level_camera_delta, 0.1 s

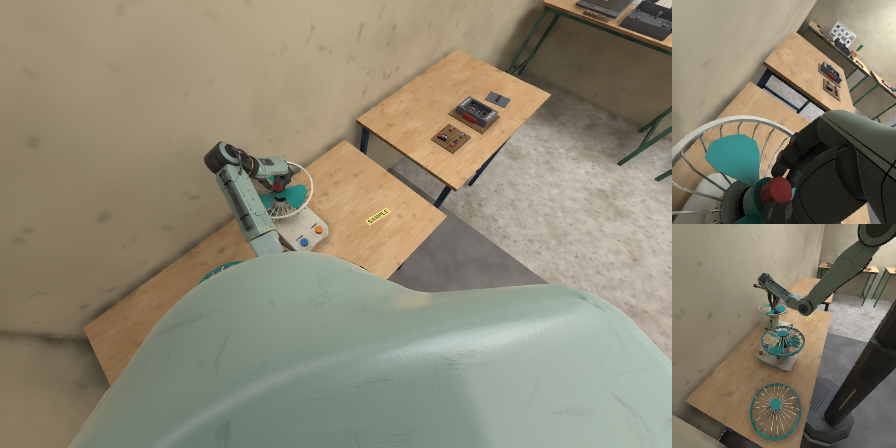R -211 740 547, 0 100 0, 79 0 61, 28, tips 20 32 149, 31 78 150, 8 79 150, -14 52 67. Base. Camera 975, 0 89 46, 100 0 0

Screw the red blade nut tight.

R500501500500478500505t499497500i500504500m500504500r500500500 B500500500
